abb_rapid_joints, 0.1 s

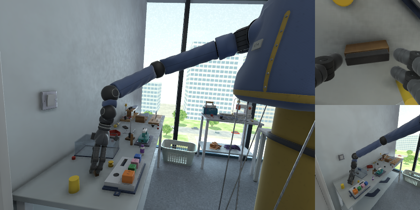R joints 69 30 -98 77 -53 -17 24, 875 -133 46, 21 14 -97, -32 94 7, 74, tips 0 -49 177, 15 47 178, -15 47 178. Torso joints 938. Base. Camera 700 582 464, -16 -98 -15, -99 15 7
MoveAbsJ [69.1,30.1,-97.9,77.5,-52.8,-16.6,23.6], vmax, fine, tool0;
g_MoveTo 73.5;
Set_thumb [0.0,-48.9,176.7];
Set_index [15.2,47.1,178.0];
Set_middle [-15.2,47.2,178.0];
Set_torso [937.8];
Set_base [0.0,0.0,0.0];

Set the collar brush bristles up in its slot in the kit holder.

g_MoveTo 70.3;
Set_thumb [0.0,-45.0,176.7];
Set_index [15.2,43.3,178.0];
Set_middle [-15.2,43.4,178.0];
Set_base [0.0,-0.1,0.0];
